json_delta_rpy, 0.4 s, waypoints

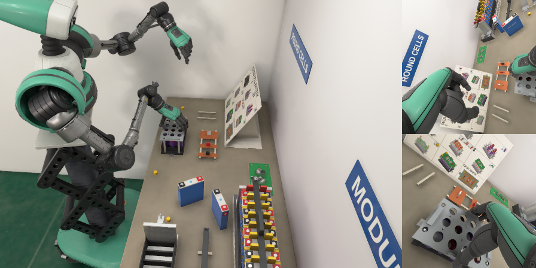R 420 44 908, 1 4 -100, 96 -26 0, 96, tips 15 -15 122, 21 107 124, 4 105 126, -13 101 121, -28 100 104. L 488 154 1189, 22 13 -97, -49 87 0, 24, tips 15 -20 125, 15 -74 126, 7 -44 74, -10 -40 66, -21 -39 59. Base. Camera 322 -1040 1785, 16 74 -65, 98 -20 1

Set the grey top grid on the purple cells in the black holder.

{"right": {"position": {"x": -1.2, "y": 1.3, "z": -3.0}, "grip": 0.95, "thumb": {"thumb_x": 0.3, "thumb_y": 20.0, "thumb_z": 5.3}, "index": {"index_x": -0.9, "index_y": -12.7, "index_z": 3.5}, "middle": {"middle_x": -0.3, "middle_y": -5.6, "middle_z": 0.4}, "ring": {"ring_x": 0.2, "ring_y": 0.4, "ring_z": -0.1}, "little": {"little_x": 0.0, "little_y": 0.9, "little_z": -0.2}}, "left": {"position": {"x": 0.0, "y": 0.1, "z": 0.0}, "thumb": {"thumb_x": -0.1, "thumb_y": -0.1, "thumb_z": 0.0}, "index": {"index_x": -0.1, "index_y": 0.2, "index_z": 0.0}, "middle": {"middle_x": 0.0, "middle_y": 0.6, "middle_z": -0.5}, "ring": {"ring_x": -0.1, "ring_y": -0.7, "ring_z": -0.3}, "little": {"little_x": 0.6, "little_y": -0.2, "little_z": -0.3}}, "base": {"forward": 0.2, "left": 0.2, "turn_left": 0.0}}
